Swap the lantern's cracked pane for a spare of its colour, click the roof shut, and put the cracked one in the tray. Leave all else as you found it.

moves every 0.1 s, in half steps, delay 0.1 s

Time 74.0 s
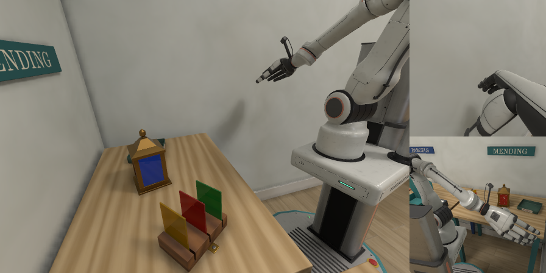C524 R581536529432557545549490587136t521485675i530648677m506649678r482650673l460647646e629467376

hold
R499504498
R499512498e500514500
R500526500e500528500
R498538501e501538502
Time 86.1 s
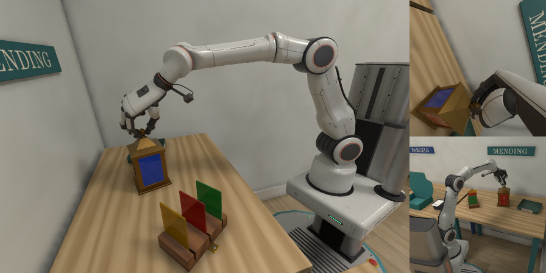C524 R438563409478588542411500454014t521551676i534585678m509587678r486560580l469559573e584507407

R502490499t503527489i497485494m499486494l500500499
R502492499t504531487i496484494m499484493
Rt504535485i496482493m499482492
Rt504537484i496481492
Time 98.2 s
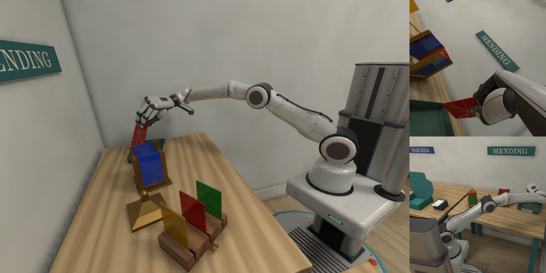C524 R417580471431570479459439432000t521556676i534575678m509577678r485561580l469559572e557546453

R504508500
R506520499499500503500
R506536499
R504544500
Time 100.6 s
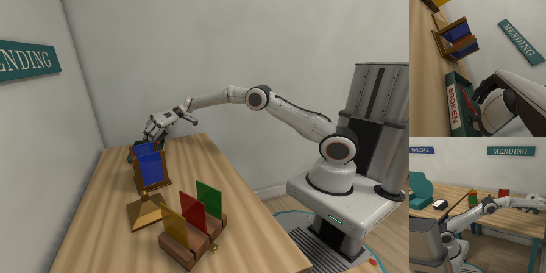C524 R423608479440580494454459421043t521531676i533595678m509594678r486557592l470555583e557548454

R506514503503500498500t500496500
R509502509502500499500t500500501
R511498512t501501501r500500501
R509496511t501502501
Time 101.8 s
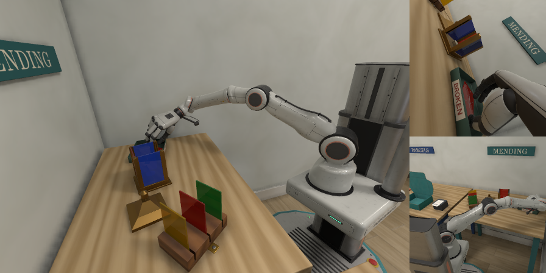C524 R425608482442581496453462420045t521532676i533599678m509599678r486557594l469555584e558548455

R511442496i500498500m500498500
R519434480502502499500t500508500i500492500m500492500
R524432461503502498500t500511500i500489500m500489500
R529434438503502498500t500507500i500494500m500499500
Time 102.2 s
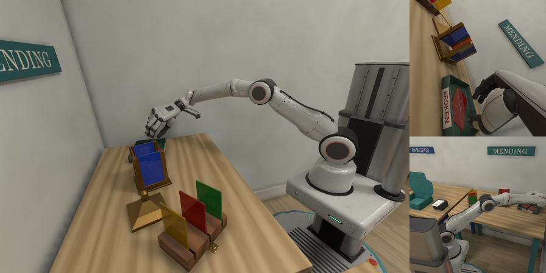C524 R428595478442581497452463420031t522539677i533592678m509592678r486557594l469555584e562537451

R537438422504502495500t500505499i500498499m499498499r500501499l501501499
R539444414504502495500t500499500i500499500m500498500r500501500l501500500
R540446411504500495500t500502500i500497500
R541446409504500495500m500497501l500500501
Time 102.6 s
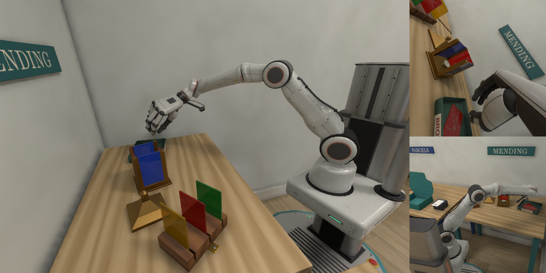C524 R436583461444583501450467420025t522543676i533589678m509589678r486557594l470555584e573519438

R539446410504502495500t500505499m500498499r500500499l500501500
R540452407504502495500t501514496i499494498m499493497r500500496l500501497
R540460407504502495500t499500500i500501500m500499500r500499500l501500500
R541470406503502494500t500505499i500497500m500497500r500500499l501500499
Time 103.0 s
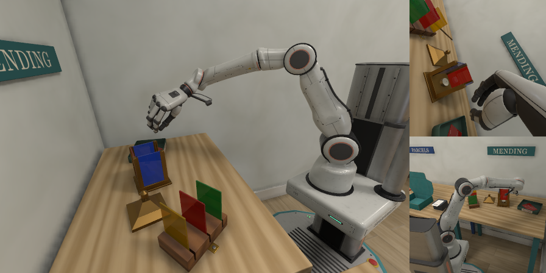C524 R444573441446584505447471420010t522553674i533584677m509584676r486557592l470556583e586507425

R544476402t499493503i501503502m500503502r500500502l500499502
R543484401503500496500t500503500i500499500m500498500r500501500l501500500
R543488401504502495500t500495501i500502500m500503501r500500502l500500501
R544488398504502495500r500500501
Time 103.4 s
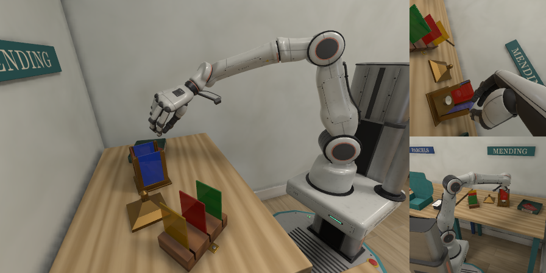C524 R454570419449586509445475420014t522550676i533585678m509585677r486557593l470556584e600501415

R545488400504502495500t500496501l500500501
R545490400504502495500
R545490400504502495500
R543492401504502495500
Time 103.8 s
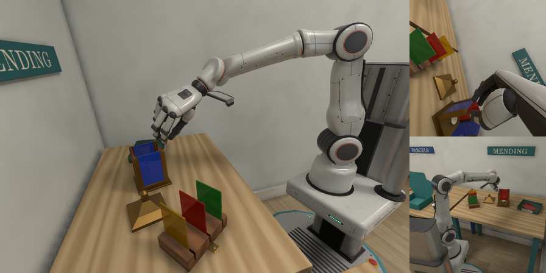C524 R463568397452587513442481421020t521546677i533587678m509587678r486557594l470556585e612499409

R541496401504502495500
R542502399503502496500
R543506401503502496500
R544512402503502496500
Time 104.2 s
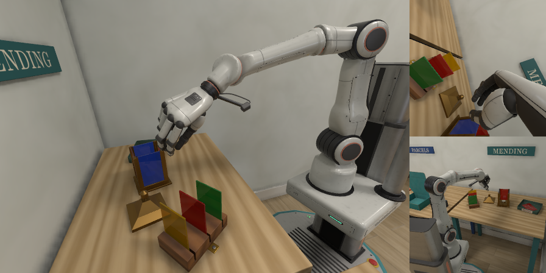C524 R473568376455587518440485421020t521546677i533587678m509587678r486557594l470556585e620498408

R541516401503502496500
R542518399504502495500
R542518403504502495500
R537516415503502496500
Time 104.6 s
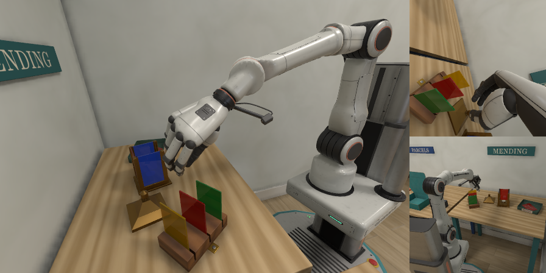C524 R482572354458588522438490422020t521546677i533587678m509587678r486557594l470556585e621498408

R531512428
R524508448501500497500
R515506469
R507502484
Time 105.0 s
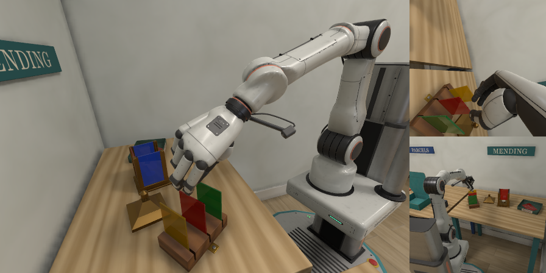C524 R487575342459588524438493422020t521546677i533587678m509587678r486557594l470556585e619498407

R503500496
hold
hold
hold
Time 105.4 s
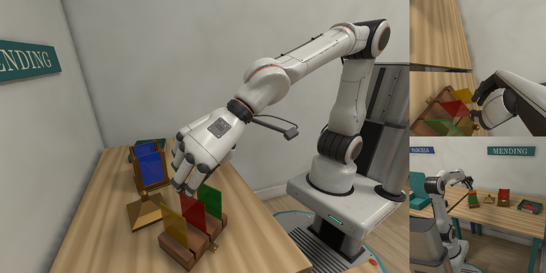C524 R487575341460588524438492422020t521546677i533587678m509587678r486557594l470556585e619498406

hold
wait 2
R500498504
hold
hold
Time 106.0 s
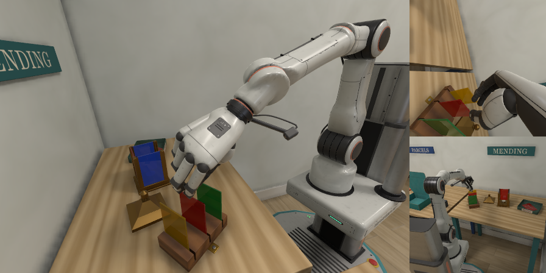C524 R487575342459588524438492422020t521546677i533587678m509587678r486557594l470556585e619498407

hold
R501510502499502498500
R499520503
R497534504
R498542505498502501500t500503500i500498500m500497500
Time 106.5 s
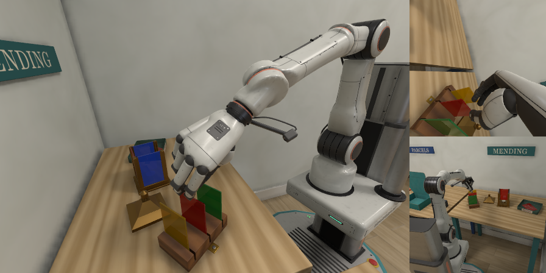C524 R487578342460589524437493423020t521546677i533587678m509587678r486557594l470556585e618498406

R500546504t500506500i500496500m500495500
R501538502m500495500
R502524499t500505500i500496500m500495500
R502512499t500505500i500496500m500495500
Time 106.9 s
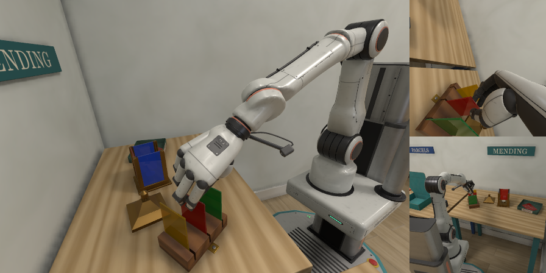C524 R487587342461589524436492423010t522551677i533583678m509582678r486557594l470556585e616498405

R501504502i500496500m500495500
Rt500505500i500496500m500495500
Rt499500500i500496500m500499500
Ri500496500
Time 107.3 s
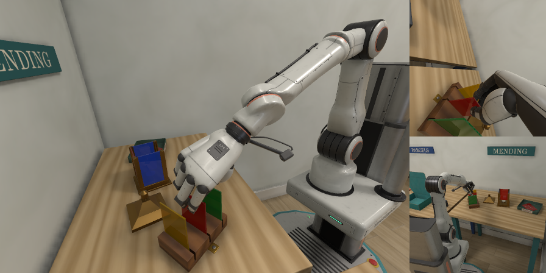C524 R487588342460589523436492423002t522555677i533578678m509578679r486557594l470556585e616498405

Ri500495500
Rt501511497i499497499m500494498r500500498l500500499
R501494502t502521493i498494496m499490495r500500496l501500496
R501484502t503528490i497490495m499487494r500500496
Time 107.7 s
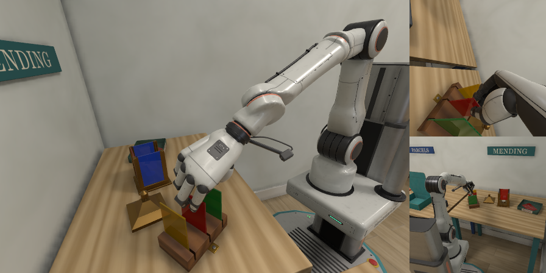C524 R487588342460589524436492423000t521555677i534576678m509577678r486557593l470556584e616498405

R501468502t503526490r500500496l501501496
R501454502r500500496l501501496
R501436502t503524491r500500496
R501424502r500501496l500501497
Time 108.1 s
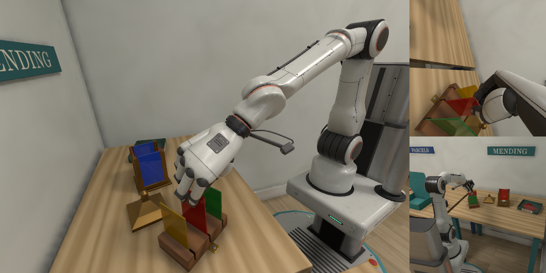C524 R487581342460589523437492423000t521557676i533577678m509577678r486557587l470557579e618498406

R501414502r500501496l500501497
R501408502
R501410502r499501496l500501497
R501418502
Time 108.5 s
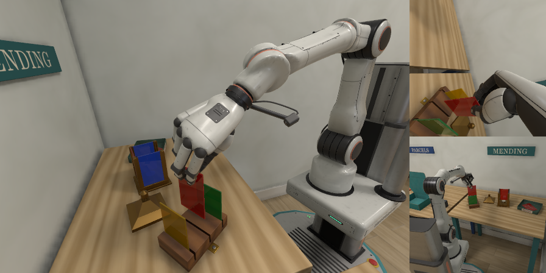C524 R487563342460589523437492423000t521557676i533577678m509577678r487558583l470558575e621498407

R501438502
R501460502i498488495m499487493r500502498l500501498
R498482501
hold
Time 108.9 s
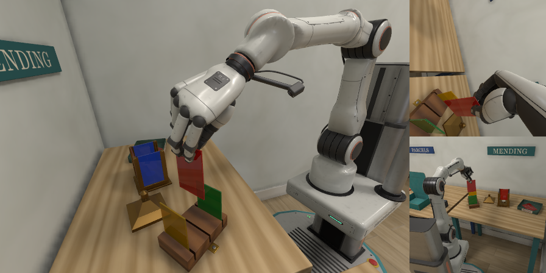C524 R487551342460589523437492423000t522557677i533577678m510577678r486559580l469559573e620498407

R501500502
hold
R502498503
R495496512500502500500
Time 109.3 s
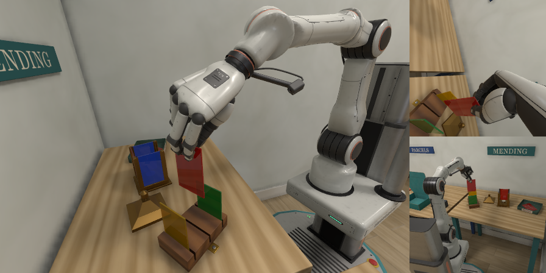C524 R487551342460589523437492423000t522557677i534577678m510577678r486560579l469559572e620498407

R489496525500504500500
R477496545502506499500
R468496561502508499500
R460494577501512502500
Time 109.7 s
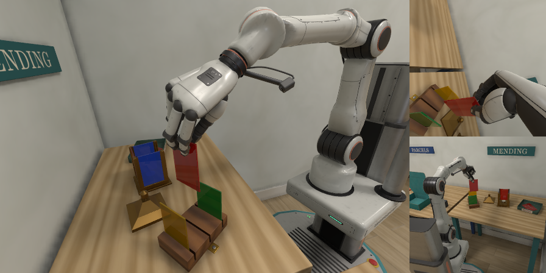C524 R482551351462589526433493426000t522557677i534577678m510577678r486560579l469559572e619498407

R456492586501514502500
R454490590503514501500
R455492587503512501500
R454492590503512501500
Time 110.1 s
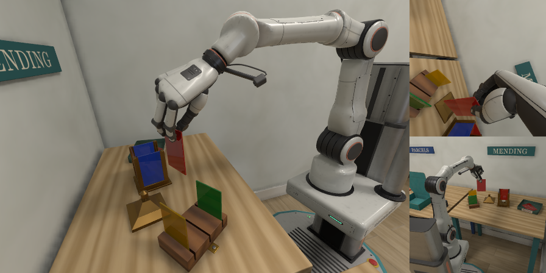C524 R472549370465589530426493433000t522557677i534577678m510577678r486560579l469559572e616498407

R454494590503514501500
R454492590503514501500
R455492587503514501500
R455492587504514503500
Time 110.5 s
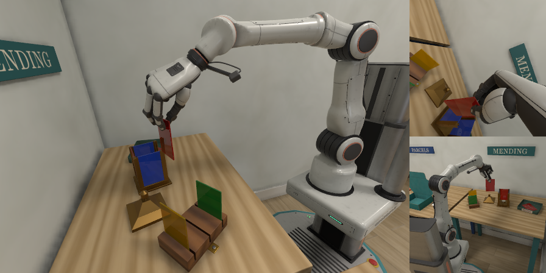C524 R462548390468589534420494440000t522557677i534577678m510577678r486560579l469559572e609499407

R455494587504512503500
R459494582503512501500
R461498574503512501500
R470504558503508501500
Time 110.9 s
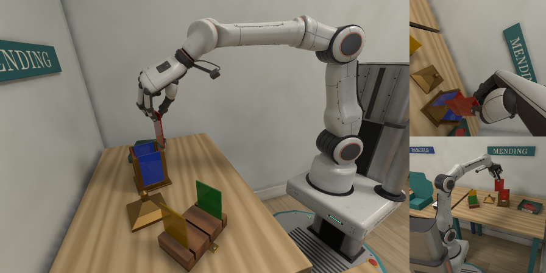C524 R452548408472588538415495448000t522557677i534577678m510577678r486560579l469559572e600501408

R481508540503506501500
R491508521
R498508505
hold
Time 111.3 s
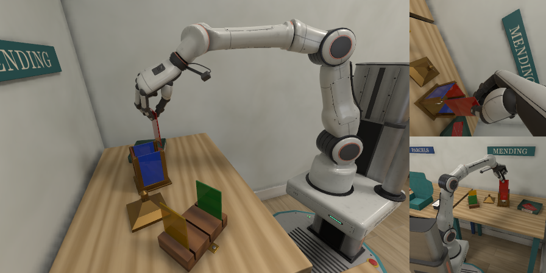C524 R449550414473588539413495450000t522557677i534577678m510577678r486560579l469559572e597502409

hold
R503498501501500502500
hold
hold
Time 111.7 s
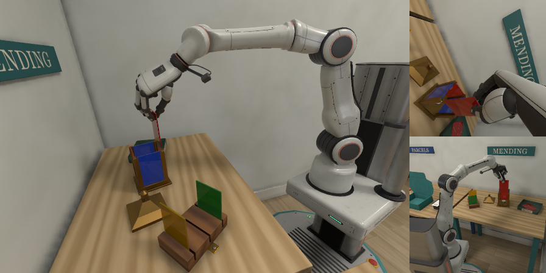C524 R449550414472588539413495450000t522557677i534577678m510577678r486560579l469559572e597502409

R502496499
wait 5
R504498500
hold
hold
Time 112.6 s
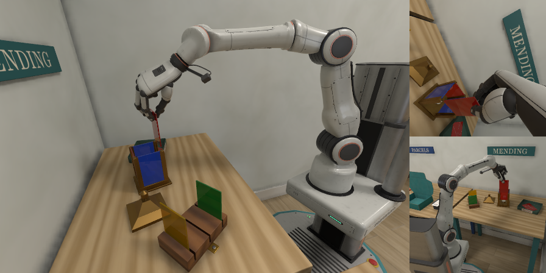C524 R449550414472588539413495450000t522557677i534577678m510577678r486560579l469559572e597502409

R502496499
hold
R502500499
R503504501t504524491i497489496r499501500
R502506499
